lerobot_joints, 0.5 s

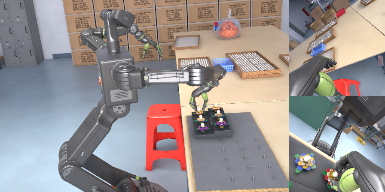R joints 90 23 -105 75 -51 90 66, 432 -95 72, 0 0 -100, -94 34 0, 25, tips 15 27 124, 21 67 125, 4 67 125, -13 67 121, -28 69 109. L joints 60 121 -49 124 104 -57 11, 315 457 253, 0 0 -100, -100 0 0, 96, tips 15 12 123, 21 -106 124, 4 -106 125, -13 -107 122, -28 -104 102. Torso joints 347. Base. Camera -153 -1725 815, 17 92 -35, 97 -21 -9
{"right_j1.pos": 90.4, "right_j2.pos": 23.1, "right_j3.pos": -104.8, "right_j4.pos": 74.5, "right_j5.pos": -51.0, "right_j6.pos": 89.9, "right_j7.pos": 66.3, "right_grip.pos": 26, "right_thumb_x.pos": 14.6, "right_thumb_y.pos": 26.9, "right_thumb_z.pos": 124.1, "right_index_x.pos": 21.1, "right_index_y.pos": 66.8, "right_index_z.pos": 125.2, "right_middle_x.pos": 3.6, "right_middle_y.pos": 66.8, "right_middle_z.pos": 124.7, "right_ring_x.pos": -12.6, "right_ring_y.pos": 67.2, "right_ring_z.pos": 121.4, "right_little_x.pos": -27.8, "right_little_y.pos": 69.1, "right_little_z.pos": 109.4, "left_j1.pos": 59.6, "left_j2.pos": 120.7, "left_j3.pos": -48.9, "left_j4.pos": 124.1, "left_j5.pos": 103.6, "left_j6.pos": -56.6, "left_j7.pos": 11.3, "left_grip.pos": 100, "left_thumb_x.pos": 15.0, "left_thumb_y.pos": 12.0, "left_thumb_z.pos": 123.1, "left_index_x.pos": 21.1, "left_index_y.pos": -105.6, "left_index_z.pos": 124.2, "left_middle_x.pos": 4.0, "left_middle_y.pos": -106.2, "left_middle_z.pos": 125.3, "left_ring_x.pos": -12.6, "left_ring_y.pos": -106.9, "left_ring_z.pos": 121.5, "left_little_x.pos": -28.2, "left_little_y.pos": -104.4, "left_little_z.pos": 102.2, "t1.pos": 347.4, "forward.pos": 0.0, "left.pos": 0.0, "turn_left.pos": 0.0}

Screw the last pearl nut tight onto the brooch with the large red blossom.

{"right_j1.pos": 91.5, "right_j2.pos": 13.8, "right_j3.pos": -107.5, "right_j4.pos": 69.9, "right_j5.pos": -58.1, "right_j6.pos": 102.9, "right_j7.pos": 41.1, "right_grip.pos": 26, "right_thumb_x.pos": 14.7, "right_thumb_y.pos": 26.4, "right_thumb_z.pos": 124.1, "right_index_x.pos": 20.9, "right_index_y.pos": 66.9, "right_index_z.pos": 125.1, "right_middle_x.pos": 4.1, "right_middle_y.pos": 67.2, "right_middle_z.pos": 124.8, "right_ring_x.pos": -12.6, "right_ring_y.pos": 67.2, "right_ring_z.pos": 121.3, "right_little_x.pos": -27.8, "right_little_y.pos": 69.3, "right_little_z.pos": 109.4, "left_j1.pos": 59.5, "left_j2.pos": 120.7, "left_j3.pos": -48.8, "left_j4.pos": 124.3, "left_j5.pos": 103.5, "left_j6.pos": -56.6, "left_j7.pos": 11.5, "left_grip.pos": 100, "left_thumb_x.pos": 15.0, "left_thumb_y.pos": 12.0, "left_thumb_z.pos": 123.1, "left_index_x.pos": 21.1, "left_index_y.pos": -105.6, "left_index_z.pos": 124.2, "left_middle_x.pos": 4.0, "left_middle_y.pos": -106.2, "left_middle_z.pos": 125.3, "left_ring_x.pos": -12.6, "left_ring_y.pos": -106.9, "left_ring_z.pos": 121.5, "left_little_x.pos": -28.2, "left_little_y.pos": -104.4, "left_little_z.pos": 102.2, "t1.pos": 347.9, "forward.pos": -0.1, "left.pos": -0.1, "turn_left.pos": 0.0}
